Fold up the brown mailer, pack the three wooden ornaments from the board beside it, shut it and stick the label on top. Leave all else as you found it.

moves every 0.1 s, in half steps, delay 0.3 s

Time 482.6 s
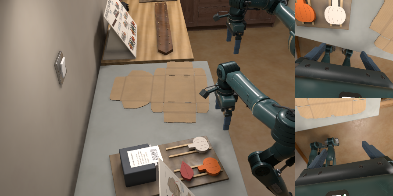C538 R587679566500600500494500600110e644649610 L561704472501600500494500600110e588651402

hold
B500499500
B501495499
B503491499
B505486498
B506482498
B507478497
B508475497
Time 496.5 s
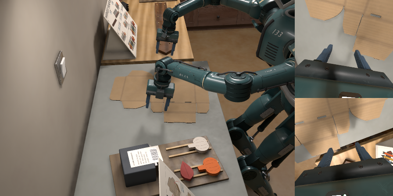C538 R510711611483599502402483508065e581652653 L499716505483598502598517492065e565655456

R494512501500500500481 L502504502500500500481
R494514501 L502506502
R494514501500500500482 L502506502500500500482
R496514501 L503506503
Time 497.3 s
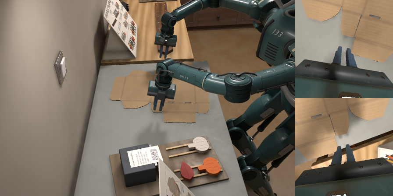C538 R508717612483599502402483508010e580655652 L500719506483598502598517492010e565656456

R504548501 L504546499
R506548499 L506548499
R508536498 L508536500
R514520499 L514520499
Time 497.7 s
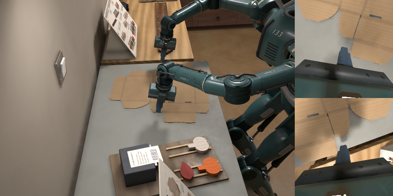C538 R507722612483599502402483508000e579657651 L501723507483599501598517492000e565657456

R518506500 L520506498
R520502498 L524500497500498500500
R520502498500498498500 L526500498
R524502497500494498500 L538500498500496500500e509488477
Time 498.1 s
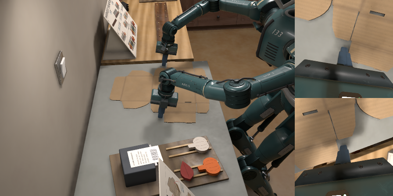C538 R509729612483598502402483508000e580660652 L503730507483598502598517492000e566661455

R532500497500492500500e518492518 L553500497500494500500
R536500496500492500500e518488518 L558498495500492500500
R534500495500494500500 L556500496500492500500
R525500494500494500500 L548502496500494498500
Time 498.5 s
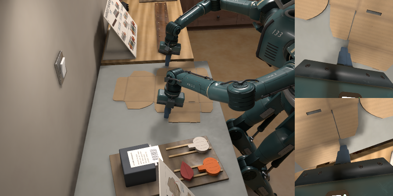C538 R514729611483599501402483506000e582660654 L511730506482598501598518494000e568660450

R520494496 L539494500500496498510
R509468494498498498500 L526466509500498500506
R499444486493498497510 L522442524501500504511
R504456460487498497500 L539458545501500506500
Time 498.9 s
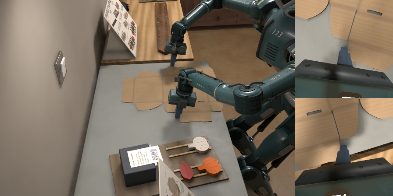C538 R521729610483599500401483501000e586658658 L522730505482598500598518500000e571659444

R512484434478498495514 L560488560500500508517
R516496423474498491500 L568502569500500510500
R518498422474498491508 L570504568500500510508
R518500422474498493500e487508487 L570504568500500510500e476500550
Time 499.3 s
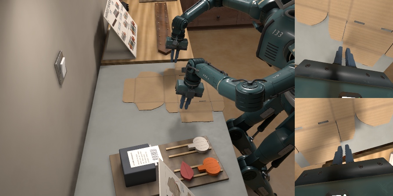C538 R522720604485599492401485501014e586656658 L530721512479598500598521500016e572655443

R518500422474498493508 L570504568500500510508e472498559
R518500422474498493500 L571502570502500510500
R518498422474498493508 L571502570502500508508
R518496422474498493500 L570502568500500508500
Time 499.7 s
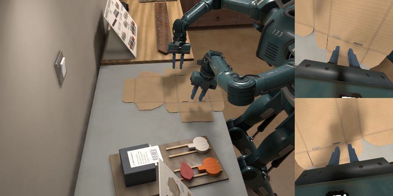C538 R526720586491596473400491501030e584659656 L546722527470595499595530500032e567655451

R518498424474498491508 L572504568500500510509
R518496424474498491500 L572504568500500510500
R517496429476498495500e488520482 L565502563500500510500
R511498457485500497500e491508488 L540502540
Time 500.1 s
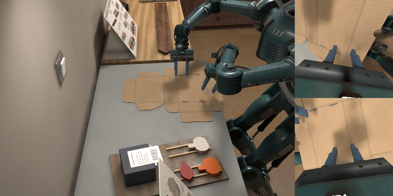C538 R530720569496589454400496501046e581663652 L562722542463593500593537500048e561657468

R503500485 L513502513
hold
L500500498
R500500502
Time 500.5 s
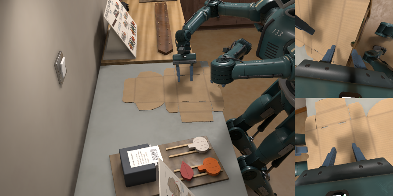C538 R533719557500582442400501501050e578667649 L573723552457590500590543500052e560660488

hold
R500514500 L503508495500502500500
R500538500500502500500 L508522488
R500546500 L506532489500502500500
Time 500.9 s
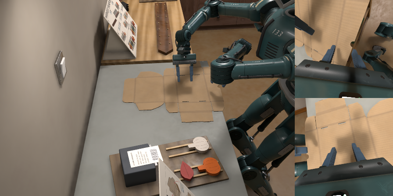C538 R533719557500582442400500501050e578667649 L573723552458591500591542500052e560660488

R500532502 L499536494
R500522502 L489528498
R500518500 L477512499
R500520500 L476496501500500500495e498486490
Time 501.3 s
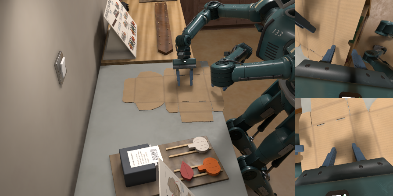C538 R533727557500582442400501501050e578670648 L574728550458591500591542499052e560662487

L486482501
L492470500502500500485
R502520502 L486458501
L474452502505502503491
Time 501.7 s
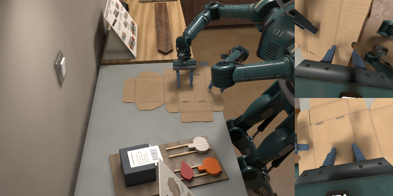C538 R533727557498581442400499502049e579671648 L571730550458591500591542499048e560663485

L464454502509504502500
L457466501511504495500
L453478500511504485500
L452488498511504477500
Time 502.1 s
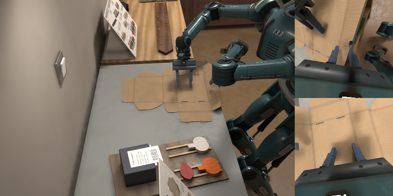C538 R532727557498581441400499502049e579671648 L568721550458591503591542498031e560658482

L454496498510504473500
L454504498510502469500
L454512498507500468500
L456520497506500470500
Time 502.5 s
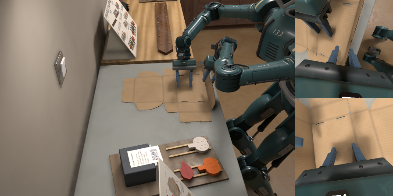C538 R532727557498581441400499502049e579671648 L560717550472595512596528498031e561657472

L456528497503500475500
L477518499500500492500
L514492499497500515500
L536482496496500528500e498466500
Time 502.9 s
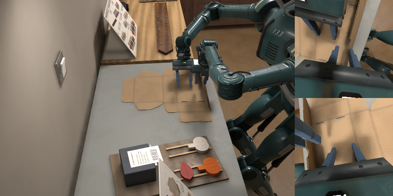C538 R532727557498581441400499502049e579671648 L551719551495598518600505499031e562661466

Re497504495 L537490492492498528500e495470505
L536506478485496516500e497486515
L540526458476496501500e497494515
L532530458476496495500
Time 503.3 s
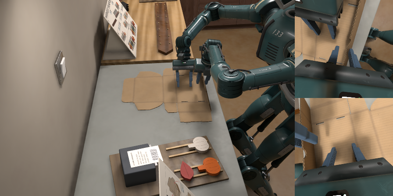C538 R532727557498581441400499502049e579672648 L555718550485598515599515499031e562659466

L514514480
hold
hold
L498500500500500498470
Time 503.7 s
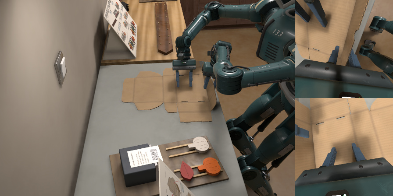C538 R532727557498581441400499502049e579671648 L562722543482598500598518499030e561657469

hold
L498500500500500500500
hold
hold
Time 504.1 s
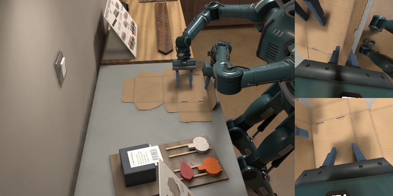C538 R532727557498581441400499502049e579671648 L562722543483599500599517499022e561657469

hold
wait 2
R497484525503502495500
R490450549502504491500
R483432553497512486500
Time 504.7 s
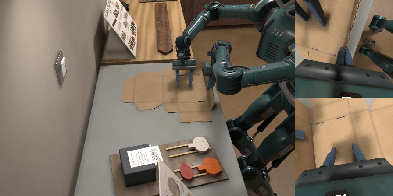C538 R532727557498581441400499502049e579671648 L562722543482598500598518498003e561657469

R485448551493520477500 L500502498
R485466544492522473500e514482517 L502502489500504498500
R486476540492524473500e508488510 L504498481501506494500
R487482536492524475500 L505492478501506494500
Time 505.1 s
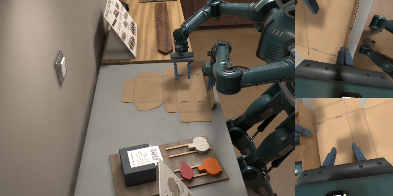C538 R530719565500581441400505507050e582667652 L562722543482598500598518499003e561657469

R489484535492524475500 L504484483499506496500
R489484535494524473500 L503478487499506496500
R489482533494524473500 L503478487499504496500
R487482534492524475500 L503478487499504496500
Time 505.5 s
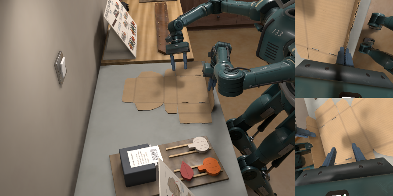C538 R527712574505576436406526523050e584665656 L563721539485599501599515495003e562657465

R487482536492524475500 L503478487499504496500
R487482536492524473500 L501478487499506496500
R487482534492524473500 L502478489499506496500
R487484534492524475500 L504478489499504496500
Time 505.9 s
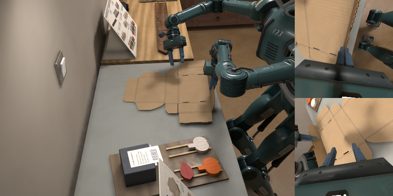C538 R525708582508571430419545538050e586665658 L564716536488599501599512491003e563654461

R487484536492524475500 L503478487500504498500
R487484534492524475500 L501478487500504498500
R488486529494524473500 L501478487501504496500
R488490527494524473500e503490503 L503478487499504496500
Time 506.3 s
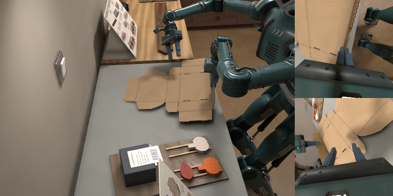C538 R522704590508565424438563548050e588665659 L564711534491600501599509487003e564652458

R485494526492524475500 L503478487499504496500
R484500522492524475500 L502478489499504496500
R485506516492524475500 L502478489499506496500
R486514509492524475500 L503478487
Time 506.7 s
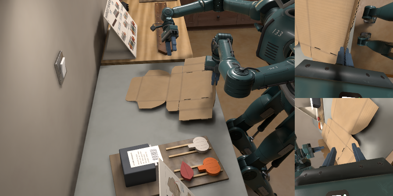C538 R519701597506559420462576553050e589664660 L565706531493600501598507484003e566650455

R485520507492524473500 L503476487500504498500
R486526501492524473500 L502476489499504496500
R485532495492524475500e501528494 L502478489499506496500
R484540491492524475500e502538491 L501478487499506496500
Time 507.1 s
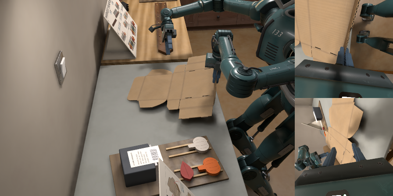C538 R516702601501553415488584553050e589665660 L565701528495600501598505481003e567648452

R485542489492524475500e502536491 L503478487499504496500
R483542489494524475500e502536489 L503478487499504496500
R486540491495522477500e500532490 L502478489500504498500
R490526494497514484500 L501488494500502498500
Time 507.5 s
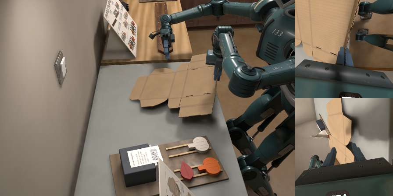C538 R512709600496548412515587547050e588671658 L566696525498600500597502477003e569645450

L502496498
R500500500500502500500
hold
hold
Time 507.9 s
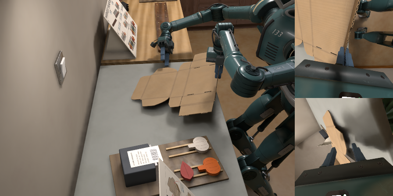C538 R509717598490545411536585539050e588677656 L566692523500600500597500474003e570644448

R494502481
R486506462500498500497
R484506456
R485506458
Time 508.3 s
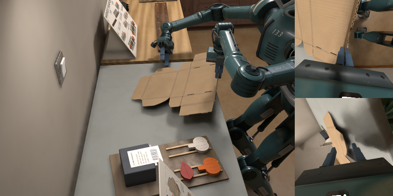C538 R509717598489545411537585539050e589677656 L566692523500600500597500474003e570644448

R485506458500498502500
R485506460
R490504474
R496500491500500500497 L500500502
